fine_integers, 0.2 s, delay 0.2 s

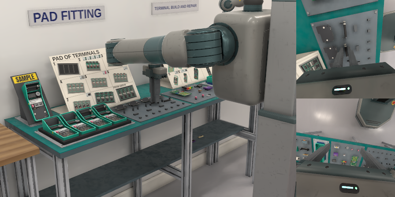R 438 -415 214, 0 0 -100, 0 100 0, 128. L 616 -98 24, 0 0 -100, -100 5 0, 19. Base. Camera -617 1140 572, 69 -66 -30, -70 -72 -1
43773,-41461,21394,-1,-31396,-34,12800,61620,-9798,2445,21583,-22801,-56,1863,0,0,0

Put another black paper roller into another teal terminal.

43761,-41453,21400,-1,-31407,-17,12800,61570,-9829,2059,21584,-22802,-21,1862,8,-2,-5
